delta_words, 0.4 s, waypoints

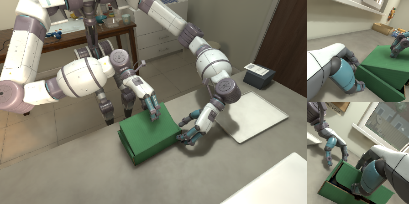R -36 520 477, 19 93 -32, 49 -38 -78, 51, tips 21 22 153, 30 93 154, 6 93 155. L 95 593 435, -70 71 11, 16 0 99, 51, tips 21 -22 153, 30 -93 154, 6 -93 154. Base. Camera 1420, -3 69 72, 100 5 0

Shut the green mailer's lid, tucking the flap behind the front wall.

R left 1 down 16 away 2 tipnear 1 close 13t500502500i500499501m500500500 L right 0 open 1t500501500i500501500m500501500 B500500500
